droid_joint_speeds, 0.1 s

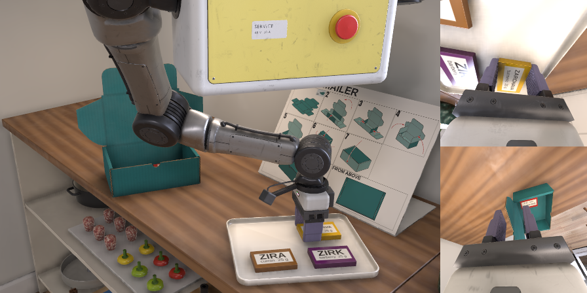R joints 78 15 -94 81 80 -81 -22, 552 -16 1049, 0 1 -100, -100 2 0, 34. L joints 37 -8 -117 94 36 -83 21, 114 -139 822, 0 -1 -100, 99 -13 0, 53. Torso joints 500. Base. Camera -707 275 1402, 89 -23 -39, -25 -97 0

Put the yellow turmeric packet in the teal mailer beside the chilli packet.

[0.00, 0.00, 0.00, 0.00, 0.00, 0.00, 0.00, 0.64, 0.17, 0.23, 0.28, 0.59, 0.10, -0.39, 0.47, 0.52, -0.004, 0.000, 0.000, 0.00]
